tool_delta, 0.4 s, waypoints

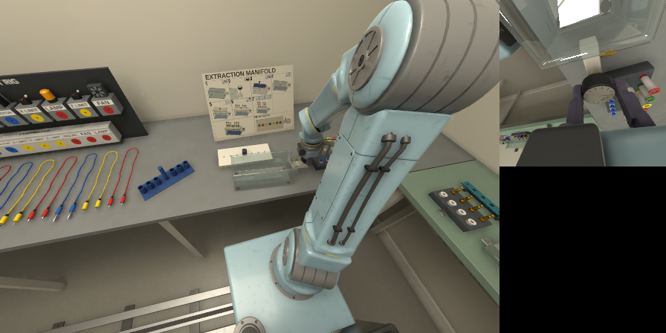R 220 500 417, 17 99 2, -9 0 100, 41. Base. Head -15 52. Camera 608, 0 79 62, 100 0 0

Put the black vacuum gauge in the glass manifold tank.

R512504498512500570496 B500500500
